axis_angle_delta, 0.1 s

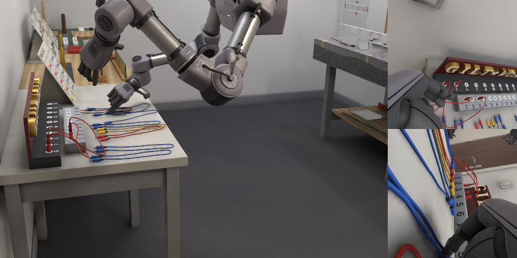R 479 -388 16, 73 7 -68, 15 95 26, 0, tips 12 36 125, 21 56 127, 5 44 68, -12 41 60, -27 38 54. L 498 250 369, -33 -83 -46, -84 3 55, 96, tips 15 12 123, 26 -105 124, 5 -106 125, -16 -106 122, -40 -102 103. Base. Camera 500 1646 648, -17 -93 -34, -98 18 0

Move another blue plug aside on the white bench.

right position: 0.0 0.0 0.0; gripper: 0.0; thumb: 0.3 0.2 -0.1; index: 0.0 -0.2 -0.2; middle: 0.0 0.0 0.3; ring: 0.0 -0.1 0.3; little: 0.0 0.0 0.2
left position: 0.0 0.0 0.0; middle: 0.0 0.0 0.0
